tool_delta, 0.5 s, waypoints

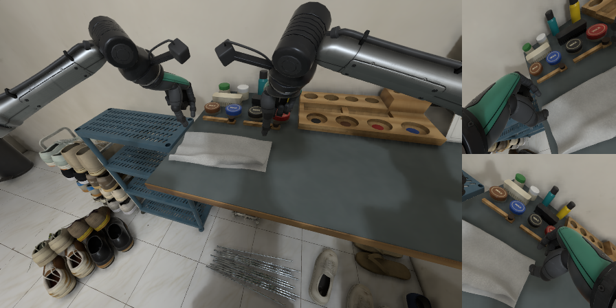R 72 244 361, -11 99 2, 22 1 98, 23, tips 15 20 124, 15 73 125, 7 43 74, -10 40 66, -21 39 60. L -129 243 410, 10 99 -4, -26 -2 -97, 19, tips 15 -23 124, 15 -70 125, 7 -44 74, -10 -40 67, -22 -39 60. Base. Head 14 30. Camera 312, -4 69 73, 100 6 0

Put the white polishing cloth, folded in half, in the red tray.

R495502555505500500501t500499500i500500500m500500499r500500500l501500499 L494499556495500499501t500500500i500500500m500500499r500500499l500500500 B500500500
